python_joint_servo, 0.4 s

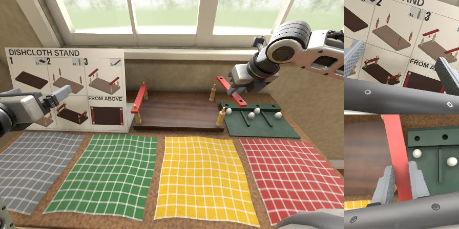R joints 104 83 -94 124 73 -79 53, 435 -359 151, 49 -9 -86, -17 -98 1, 23. L joints 20 10 0 136 15 -76 3, 507 202 217, 96 -17 -21, -18 -98 0, 110. Torso joints 306. Base. Head -18 42. Camera 119 -26 406, 71 -23 -67, -31 -95 0
right.servo_j([1.812, 1.443, -1.636, 2.167, 1.275, -1.376, 0.918])
right.gripper.move(0.023)
left.servo_j([0.342, 0.166, -0.008, 2.368, 0.260, -1.327, 0.045])
left.gripper.move(0.110)
torso.move(0.306)
base.move(0.000, 0.000, 0.000)
head.move(-0.315, 0.734)

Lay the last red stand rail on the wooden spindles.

right.servo_j([1.850, 1.275, -1.720, 2.149, 1.210, -1.440, 1.223])
right.gripper.move(0.000)
left.servo_j([0.340, 0.166, -0.007, 2.368, 0.261, -1.325, 0.044])
